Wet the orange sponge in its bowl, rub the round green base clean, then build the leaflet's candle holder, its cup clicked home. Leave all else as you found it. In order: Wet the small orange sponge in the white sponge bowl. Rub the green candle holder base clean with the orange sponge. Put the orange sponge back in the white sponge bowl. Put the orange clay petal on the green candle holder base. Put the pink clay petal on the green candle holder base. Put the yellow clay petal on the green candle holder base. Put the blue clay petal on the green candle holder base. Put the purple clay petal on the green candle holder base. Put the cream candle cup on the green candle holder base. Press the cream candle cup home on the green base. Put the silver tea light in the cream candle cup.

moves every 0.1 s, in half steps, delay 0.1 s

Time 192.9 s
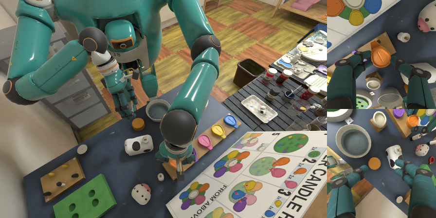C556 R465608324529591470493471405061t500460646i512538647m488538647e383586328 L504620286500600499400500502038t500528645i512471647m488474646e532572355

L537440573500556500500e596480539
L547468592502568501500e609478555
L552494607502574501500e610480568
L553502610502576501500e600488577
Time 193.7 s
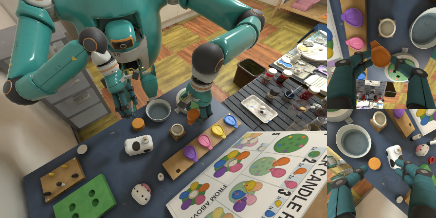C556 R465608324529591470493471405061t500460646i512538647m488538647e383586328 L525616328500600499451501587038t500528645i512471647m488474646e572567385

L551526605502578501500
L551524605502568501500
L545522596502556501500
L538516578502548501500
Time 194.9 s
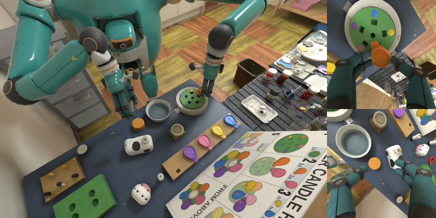C556 R465608324528591470493471405061t500460646i512538647m488538647e383586328 L539623359500600500519500598038t500528645i512471647m488474646e586556418

L504506501500496500500
L505514504500494500500
L503518503
L502518501
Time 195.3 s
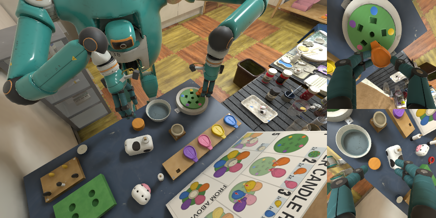C556 R466608324528591470493471405061t500460646i512538647m488538647e383586328 L540625360500600500517500599038t500528645i512471647m488474646e586556418

L500516500
L500516500
L500514500
L500512500
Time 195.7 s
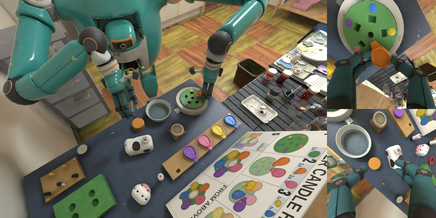C556 R466608324528591470493471405061t500460646i512538647m488538647e383586328 L540629360500600500517500599038t500528645i512471647m488474646e586558418

L500508500
hold
hold
Lt500485496i500514497m500511497
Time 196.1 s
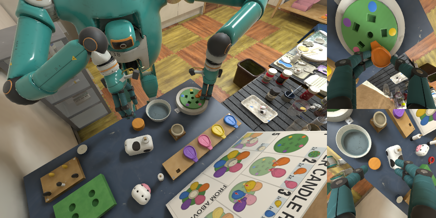C556 R465608324528591470493471405061t500460646i512538647m488538647e383586328 L540630360500600499517501599038t500528645i512471647m488474646e586559418

Lt500501500i500501500m500501500
Lt500501500i500499500m500499500
Lt500502500i500497500m500497500
Lt500502500i500496500m500496500
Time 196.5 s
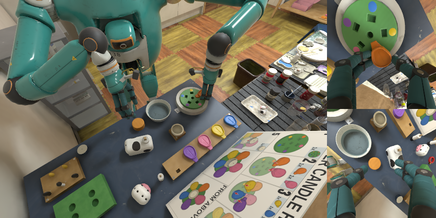C556 R465608324528591470493471405061t500460646i512538647m488538647e383586328 L540630360500600499517501599042t500531645i512470647m488473646e586559418

Lt500503500i500496500m500496500
Li500495500m500496500
Lm500496500
Li500495501
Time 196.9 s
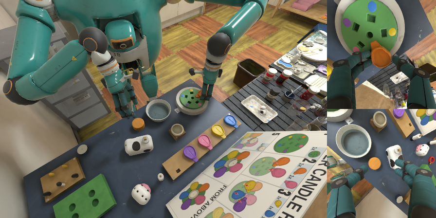C556 R465608324528591470493471405061t500460646i512538647m488538647e383586328 L540630360500600499517501599048t500534645i512467646m488470646e586559418

Lm500496501
L500494500
L501480498
L500466489498490499500i500501500m500499500
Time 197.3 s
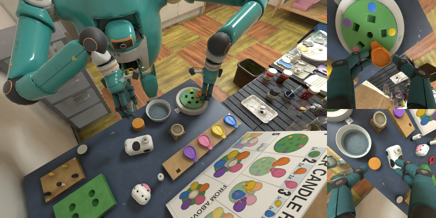C556 R466608324528591470493471405061t500460646i512538647m488538647e383586328 L540628360500600500517501599052t500534645i512464647m488466647e586558418

L495460476493470497500i500503500
L492466462484450498500
L491474447477432499500
L490480440471420501500m500501500
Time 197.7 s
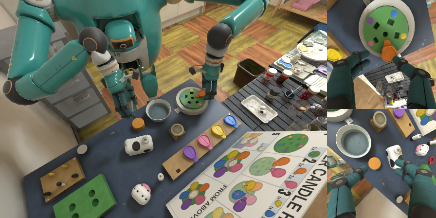C556 R465608324528591470493470405061t500460646i512538647m488538647e383586328 L539621353502600491489509599051t500534645i512466647m488466647e586557416

L489484437469418507500
L489484437468418511500
L489486437468418515500
L488488435475418520500
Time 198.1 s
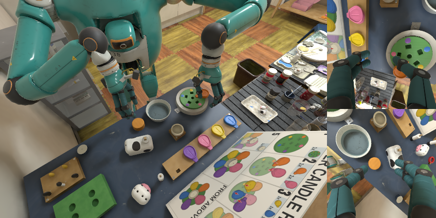C556 R465608324528591470493470405061t500460646i512538647m488538647e383586328 L537617337509595469428527564050t500534645i512466647m488467647e583565409

L488488433483418526500
L489490431491418529500
L489496431498418532500
L489504431500418532500
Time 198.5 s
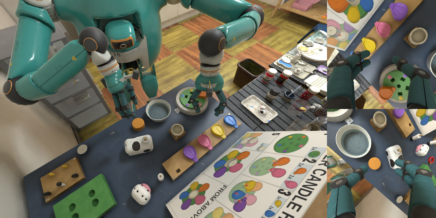C556 R466608324528591470493470405061t500460646i512538647m488538647e383586328 L534615322509594468401511507050t500534645i512466647m488467647e576575397

L489512431502418531500
L490522440502424527500
L492536451503438520500
L495534465501456513500
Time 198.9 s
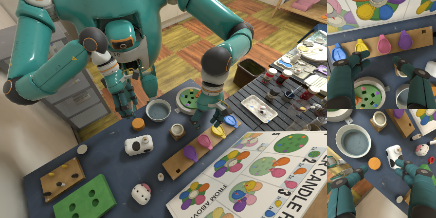C556 R465608324528591470493470405061t500460646i512538647m488538647e383586328 L532620309505596474412492453050t500534645i512466647m488467647e567583386

L496520477501474507500
L497508486500486504500
hold
hold
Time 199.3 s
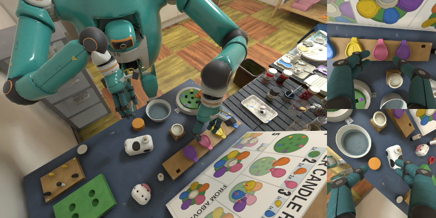C556 R466608324528591470493470405061t500460646i512538647m488538647e383586328 L531623306504597475420489442050t500534645i512466647m488467647e564585384

hold
hold
hold
L501508496514502502500
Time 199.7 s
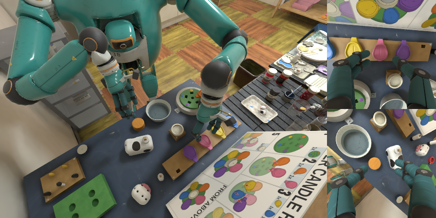C556 R466608324528591470493471405061t500460646i512538647m488538647e383586328 L531623306505597475419489442050t500534645i512466647m488467647e564585384

L502516490531504504500
L501522487535504505500
L501524492528504505500
L501526496516502502500
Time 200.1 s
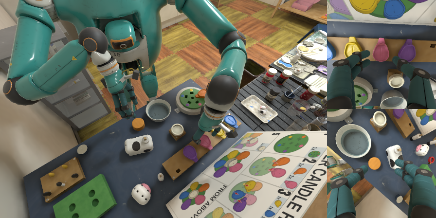C556 R465608323528591470493471405061t500460646i512538647m488538647e383586328 L532627304501600497418499443050t500534645i512466647m488467647e557582375

L500526500
L500524500
L500518500
hold
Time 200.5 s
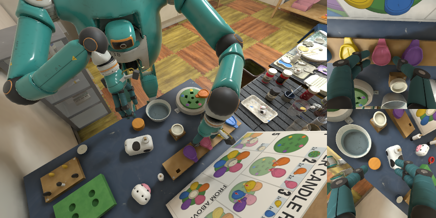C556 R466608324528591470493470405061t500460646i512538647m488538647e383586328 L532632304501600500418500443050t500534645i512466647m488467647e556584374

hold
hold
Lt500496501i500505500m500504500
Lt500488501i500513500m500512500
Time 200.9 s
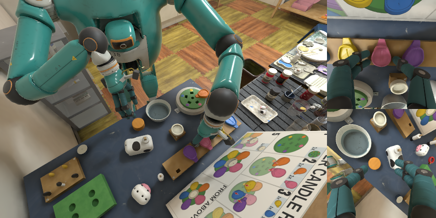C556 R466608324528591470493471405061t500460646i512538647m488538647e383586328 L532632304501600500418500443050t500534645i512466647m488467647e556584374

L500502500t500488500m500512500
Lt500496499i500504499m500504499
Lt500486495i500511496m500509497
Lt500476490i500519493m500517494
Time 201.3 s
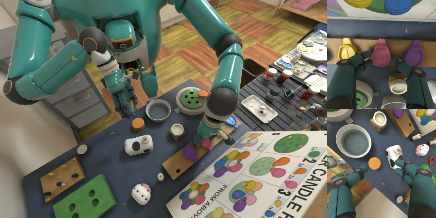C556 R465608324528591470493471405061t500460646i512538647m488538647e383586328 L532632304501600499418500443039t500529646i512472647m488473647e556584374

L500500500t500471487i500523492m500521493
L500486500t500472488
L500470500500502500500t500471488i500524492m500523492
L501448503500514500500e511470494
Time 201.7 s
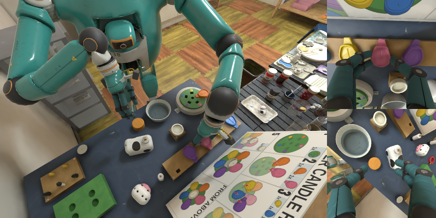C556 R466608324528591470493471405061t500460646i512538647m488538647e383586328 L532630304501600500418500443036t500526645i512472646m488473646e556584374

L501434507500528500500e517462496
L502428516500552500500e529446503
L502436527502572501500e541430510
L504456532501584503500e540442518
